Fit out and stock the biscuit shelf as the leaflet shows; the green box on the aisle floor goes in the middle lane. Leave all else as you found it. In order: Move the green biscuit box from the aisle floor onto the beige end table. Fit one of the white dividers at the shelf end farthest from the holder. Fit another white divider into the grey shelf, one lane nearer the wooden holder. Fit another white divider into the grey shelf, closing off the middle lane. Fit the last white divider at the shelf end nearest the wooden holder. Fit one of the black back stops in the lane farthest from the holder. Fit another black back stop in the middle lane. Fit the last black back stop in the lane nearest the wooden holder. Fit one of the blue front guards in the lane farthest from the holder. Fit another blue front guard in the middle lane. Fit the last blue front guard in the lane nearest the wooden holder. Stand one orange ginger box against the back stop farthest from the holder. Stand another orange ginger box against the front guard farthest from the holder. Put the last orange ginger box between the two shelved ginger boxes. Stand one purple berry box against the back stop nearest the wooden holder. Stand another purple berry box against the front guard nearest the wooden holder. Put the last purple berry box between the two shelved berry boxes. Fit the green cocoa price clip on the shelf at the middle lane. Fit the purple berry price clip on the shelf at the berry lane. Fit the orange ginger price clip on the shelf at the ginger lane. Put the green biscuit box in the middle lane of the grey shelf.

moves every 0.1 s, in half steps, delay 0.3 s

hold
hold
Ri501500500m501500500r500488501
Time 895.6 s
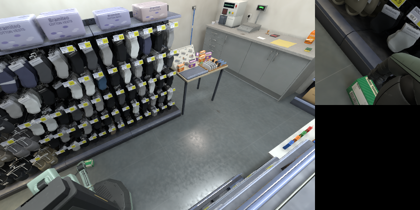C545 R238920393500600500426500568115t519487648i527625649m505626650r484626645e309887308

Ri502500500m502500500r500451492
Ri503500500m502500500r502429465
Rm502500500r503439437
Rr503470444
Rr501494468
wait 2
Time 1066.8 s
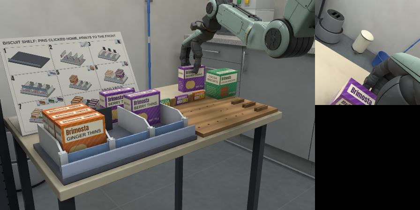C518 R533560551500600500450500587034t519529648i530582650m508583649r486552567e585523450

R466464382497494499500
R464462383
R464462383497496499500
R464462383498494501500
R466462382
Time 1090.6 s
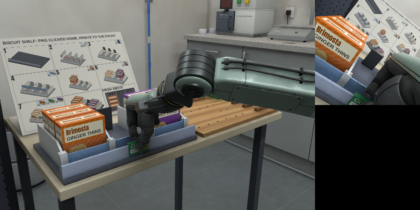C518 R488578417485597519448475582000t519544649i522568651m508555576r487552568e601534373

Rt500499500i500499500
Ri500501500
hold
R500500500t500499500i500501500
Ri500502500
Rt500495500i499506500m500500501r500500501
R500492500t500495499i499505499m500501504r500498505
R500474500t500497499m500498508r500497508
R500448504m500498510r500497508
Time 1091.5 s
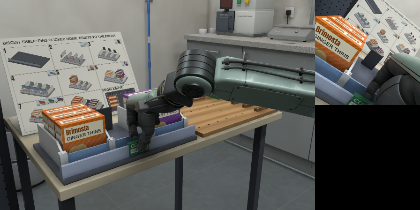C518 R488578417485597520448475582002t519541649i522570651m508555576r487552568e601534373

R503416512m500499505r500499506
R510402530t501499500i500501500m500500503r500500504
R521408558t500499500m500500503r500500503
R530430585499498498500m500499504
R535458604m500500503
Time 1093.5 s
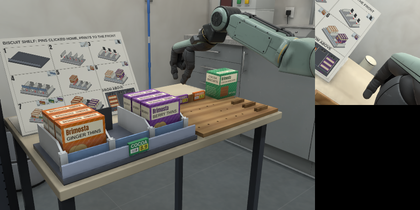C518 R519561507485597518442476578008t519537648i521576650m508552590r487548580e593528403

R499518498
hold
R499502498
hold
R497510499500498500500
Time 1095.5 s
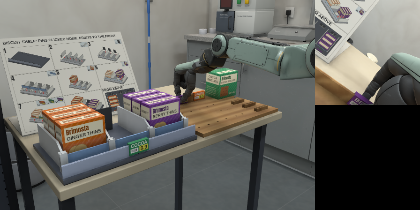C518 R521578514485597519442476578000t520543648i522568650m508552587r487548577e593527407

R499444487t500506498m500500496r500500497
R495442465m500500496r500501497
R491448428
R487458397t501507498i500494498m500500496r500501497
R485462381
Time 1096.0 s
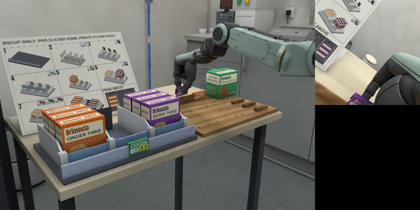C518 R521568511485597520442475578000t519543648i522567650m508552581r487548572e593527406

R484464379
R485466381m500502499r500501498
R485468381
R484468379
R485470377t502507498r500501499
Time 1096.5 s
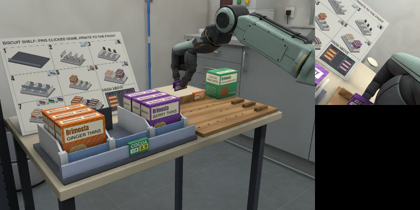C518 R517557482485597520442475578000t519543648i522567650m508552577r487550569e599532389

R485478377
R485502381
R485538392
R488568416
R494584448
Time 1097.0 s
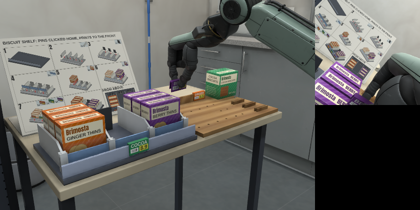C518 R513549449485597520442475578000t520543648i522567650m508554576r487551567e609535375

R497578475
R499552492
R501526497
hold
R500502500
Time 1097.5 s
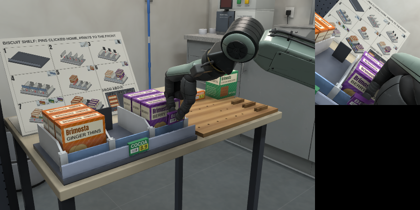C518 R511567433486597520442476578000t520543648i522567650m508554576r487551567e619535369

hold
hold
R498506501500506500500
R497512503498510501500
R499518503
R499520503
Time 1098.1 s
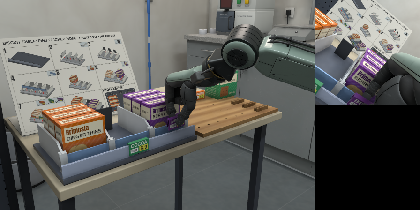C518 R511569433485597519442476578000t520543648i522567650m508554576r487551567e620535369

R499522503500502500500
R499522503
R499520503
R499520503
R498516501
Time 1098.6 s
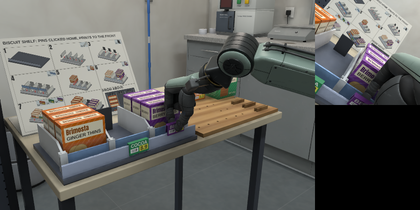C518 R511574434486597519446476581000t520543648i522567650m508554576r487551567e619535370

R500510500
R500504500
R500502500
hold
hold
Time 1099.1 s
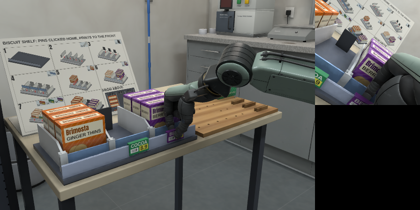C518 R511578434486597519446476581000t520543648i522567650m508554576r487551567e619535370

R500500500t501503499i501497499
R500498500t500499500i500499500
Ri500501500
Rt500499500
Ri500501500
Rt500499500i499501500
R500496500t500498500i499502500
R500480500i500502500
R501458502i499503500m500500502r500499502
R501422502m500498505r500498506
R501394508t500499500i499503500m500499509
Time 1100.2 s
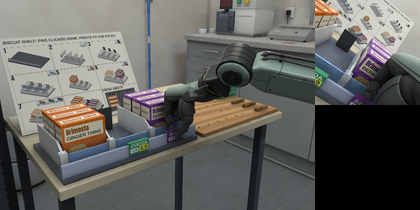C518 R511578434486597519446476581002t519540648i522569650m508554576r487551567e619535370

R510394535t500498500i499504500m500500506r500499507
R520412565500498500500m500501505r500499507
R526450593i500502500r500499506
R530486608m500500503
R535512615502498499500r500500502
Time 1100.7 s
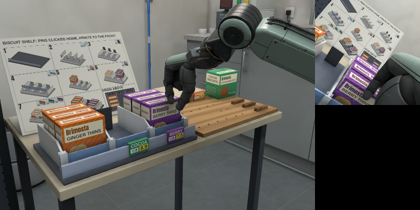C518 R512557437486597519446476581006t519538648i521574650m508553584r487549573e615535371

R537524619502498499500m500500502
R538530623m500500502
R536532623502500499500
R536534623502498499500m499499502
R536534623
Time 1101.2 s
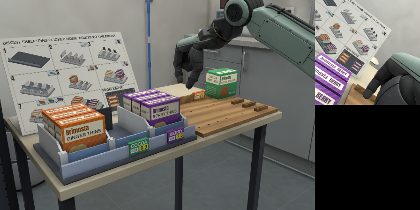C518 R520553466485597518444477579008t519537648i521576650m508553587r487548580e607534378

R537532621
R537532621502498499500
R535534620
R533534614
R525534585
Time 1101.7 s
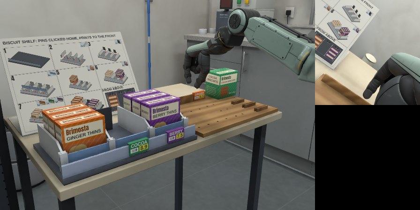C518 R530562500485597518443477579008t519537648i521576650m508552590r487548580e600531395

R516532550
R506522519504500499500
R500508504
hold
hold
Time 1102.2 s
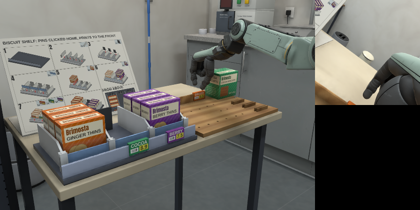C518 R538570526485597518442477578008t519537648i521576650m507552590r487548580e598525414

hold
hold
hold
R499502498
hold
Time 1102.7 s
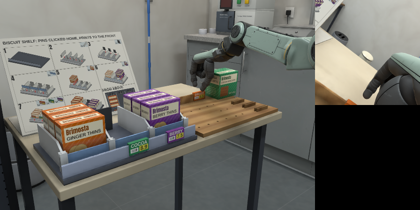C518 R538571527486597519441476577008t519537648i521576650m507552590r487548580e597524414

hold
hold
R500516500499500503500
R501530502i500499500
R501530502t500503500i500496500
R501522502
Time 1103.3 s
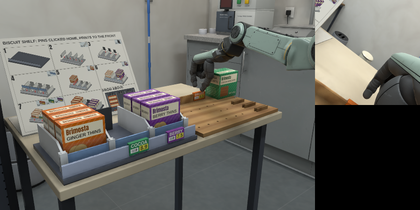C518 R538572526486597519441476578008t519537648i521576650m507552590r487548580e597524414

Ri500496500
Rt500503500i500495500
R499500498
Rt500503500i500495500
R500500500t500503501i500499500
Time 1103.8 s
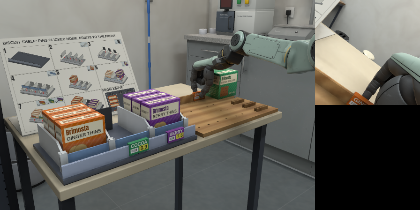C518 R538578527485597519442476578003t519540648i521572650m507552590r487548580e598524415

Rt500499500i500498499
Rt501502499i501495498m500500498r500500499
Rt501506497i502491497m501499496r500500496
R500490500t501506498
R500470500i501493498m500500496r500500496
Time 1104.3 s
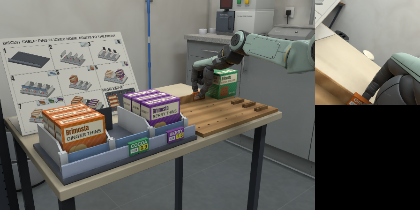C518 R538578526485597519442476578000t519542649i522569650m507552590r487548580e598524414

R500452494m500500496r500500497
R499444481m500500496r500500497
R496456452m500500496r500500497
R493476412m500500496r500501497
R487492382
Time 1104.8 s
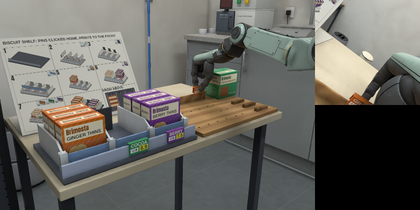C518 R538571526485597519442476578000t520542648i522567650m508552584r487549574e598525414

R487498370t501506498m500500496r500501497
R488502367
R488502367m500501497r500501497
R488502367
R488502367
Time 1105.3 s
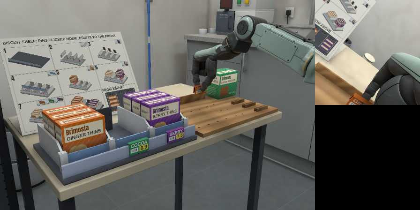C518 R536565498485597520442475578000t520542648i522567650m508552578r487550570e602532394

R486504368m500501499r500501499
R481504372
R473502379
R464502394
R456502406
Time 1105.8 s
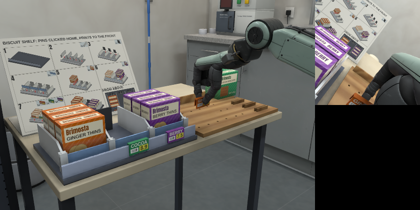C518 R532565462485597520442475578000t520542648i522567650m508553576r487551567e616535368

R444502415
R434504421
R425502425
R408500425
R393502426
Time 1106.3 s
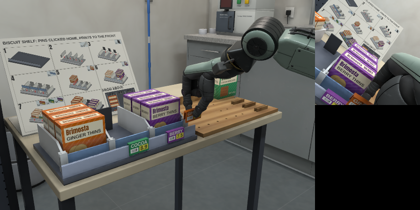C518 R521565436485597520442475578000t520542648i522567650m508554576r487551567e626534365

R388502429
R386500431
R387498433
R390500434
R398502439
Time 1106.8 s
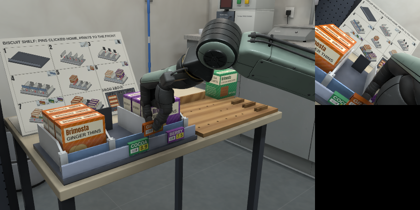C518 R493566416485597520442475578000t520542648i522567650m508554576r487551567e610535372

R415506450
R447512469
R477516485
hold
R500500500
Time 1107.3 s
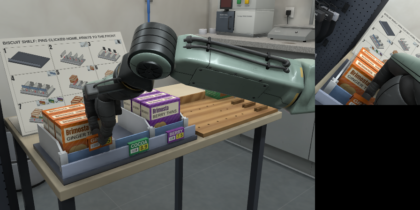C518 R467567400486597520442476578000t520542648i522567650m508554576r487551567e583530371

hold
hold
R500510504499504503500
R499518507497508503500
R500520504
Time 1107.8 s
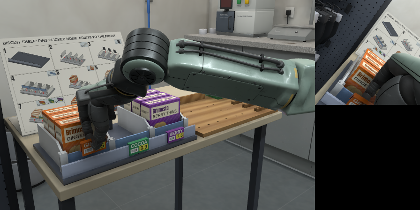C518 R465568398485597519442476578000t520542648i522567650m508554576r487551567e580529370

R499518503
R499522503
R499522503
R498522501
R498518501
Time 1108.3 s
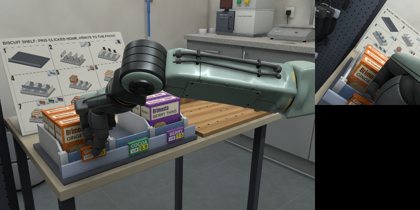C518 R464573400484597518445476580000t520542648i522567650m508554576r487551567e580529371

R500514500
R501510502
hold
hold
hold
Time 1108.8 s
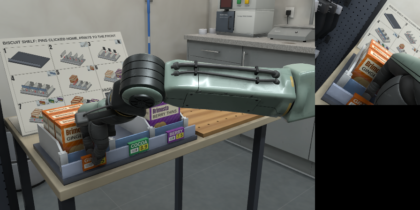C518 R464578400484597518445476580000t520542648i522567650m508554576r487551567e580529371

Rt500503499i500497499
R500502500t500501500i500501500
Rt500499500
Ri500501500
R501500502t500499500i500501500
Rt500499500
Rt500498500i499502500
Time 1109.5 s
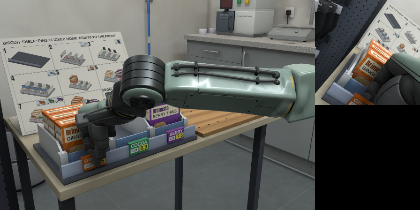C518 R464578400484597518445476580001t519541648i522568650m508554576r487551567e580529371

R500490500
R500472500
R500444500t500501500m500500501r500500501
R501412502i500503500m500500502r500498506
R510400515t500497501i499506500m500499509
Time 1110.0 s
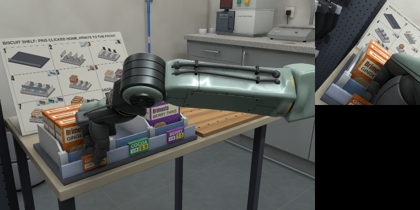C518 R464577400484597518445476580004t519539648i521570650m508554576r487551567e580529371

R531416546t500493501i499509500m500499506r500499506
R552442576497500497500t500490500i498511500m500499509r500499507
R567470598t500488500i498511500m500500506r500499506
R573490607497500497500t500488500i499511500m500500506
R575496608497500497500t500488500i499511500r500500502
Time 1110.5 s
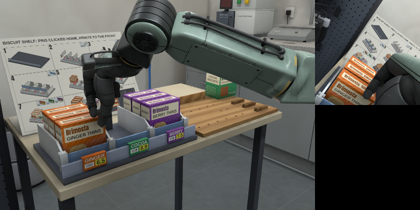C518 R469555406484597518445476580011t519535649i521577650m508553583r487549574e580530372

R573498609499500496500t500488500i500512500
R573500609499500496500t500488500i500512500
R573500609499500496500t500488500i500511500
R573500609499500496500t500489500i500510500
R575500608499500496500t500493500i500507500
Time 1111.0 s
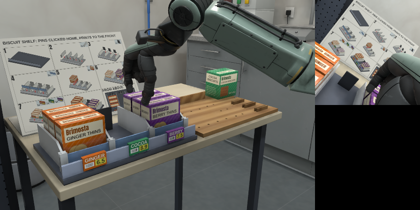C518 R489552436487598514443481580037t519517649i519595650m508553589r487549580e592532378

R575500608497500497500
R573498609497500497500t500499500
R573498609499500496500
R573498609499500496500
R573500609498500494500
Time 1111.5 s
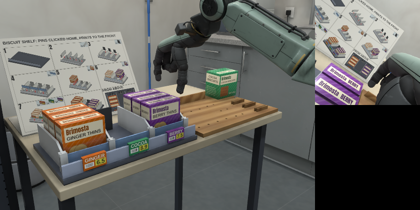C518 R509552465489599510442486580056t519505649i519607650m508553589r487549580e597533385

R573500609
R573498607499500496500
R575498606497500497500
R575498608499500496500
R573500609499500496500
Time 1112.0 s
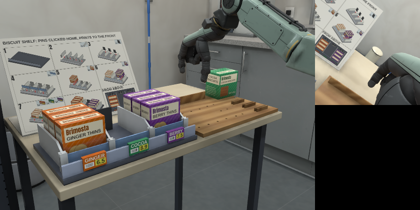C518 R530552495493599508441490580056t519505649i519607650m508553589r487549580e596530398

R573498609499500496500
R573498607499500496500
R571500603499500496500
R561506588499500496500
R540514557
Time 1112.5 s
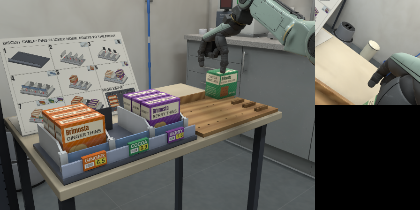C518 R550552525496600504440494580056t519505649i519607650m508553589r487549580e598522420

R518516529
R504510509502502499500
hold
hold
R500500500
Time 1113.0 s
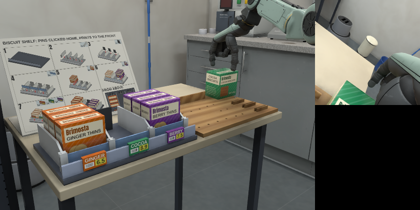C518 R562555542497600502440497580056t519505649i519607650m508553589r487549580e601512436

R502510499
R503532497
R502544495t500504500i500498500
R501534497502500499500t500507500i500494500
R500518500t500510500i500491500
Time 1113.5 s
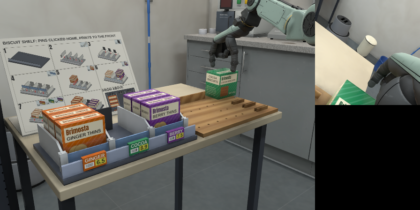C518 R562557542498600503440496580056t519505649i519607650m508553589r487549580e601512435

Rt500505500i500495500
R499502498t500504500i500497500m500500499r500500499
Rt501508500i501492500m500500496r500500497
R500500500t501514499i501487499r500500496
Ri501487499m500500496
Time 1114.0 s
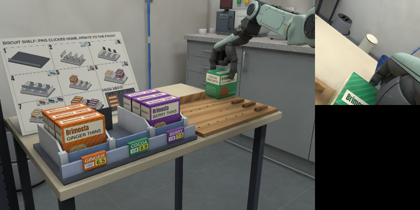C518 R563563541498600503440496580045t519513649i519600650m508553589r487549580e602513434

Rt500515499i501485499m500500496r500500497
Rt500515499m500500496r500500497
Rm500500496r500500497
Rm500500496r500501497
Rm500500496r500501497
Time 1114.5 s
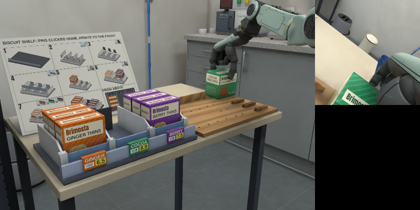C518 R563563541498600503440496580041t519515649i519597650m508553583r487549575e602513434

hold
Rm500501497r500501497
hold
R500496500
R500482500r500501498
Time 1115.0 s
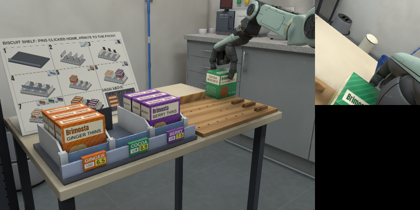C518 R563563541498600503440496580040t519516649i519597650m508553578r487550570e602513434

R500460500
R495426493
R486398486
R471388471
R454394456
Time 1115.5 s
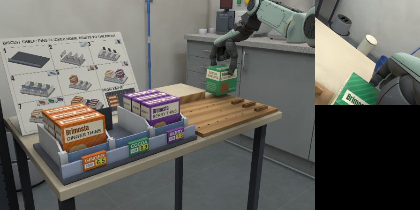C518 R563557541498600503440496580041t519516649i519597650m508554576r487551567e601513434

R436416437
R422440423
R412466414
R408484410
R407494408
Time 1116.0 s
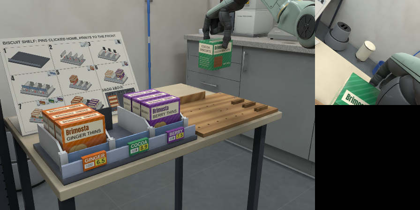C518 R551531529498600504441495580041t519516649i519597650m508554576r487551567e597513433

R410494409
R410494409
R410494409
R410494409
R411492411
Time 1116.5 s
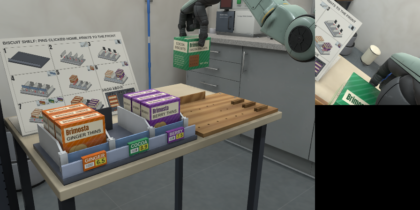C518 R526527505498600504441496580041t519516649i519597650m508554576r487551567e586519420

R411494411
R411494411
R410494409498498501500
R412492408t502515498
R417490406498500501500
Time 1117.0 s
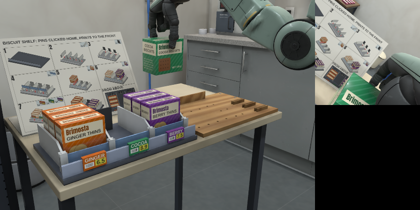C518 R501526480498600504440496580041t519516649i519597650m508554576r487551567e576520409

R424490401497500499500
R441486394
R461482393497500499500
R486506405496500500500
R503540426496498500500
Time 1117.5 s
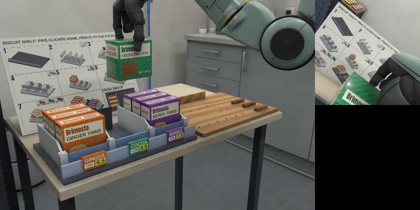C518 R479524453499600503440497580040t520516649i519598650m508554576r487551567e564518399

R507576454
R505600474497500499500
R504588488
R500558496
R500528500
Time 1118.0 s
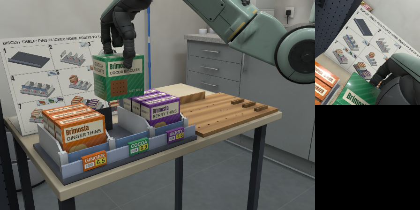C518 R476534433500600501440499580040t520516649i519598650m508554576r487551567e566522388

hold
hold
hold
R502512499502498499500
R502530499t500514499i502485499
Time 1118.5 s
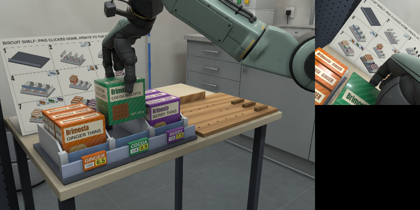C518 R476546432500600500440500580040t520516649i519598650m508554576r487551567e572525386

R502554499
R501566502501500502500
R503560501
R502540499
R500524500
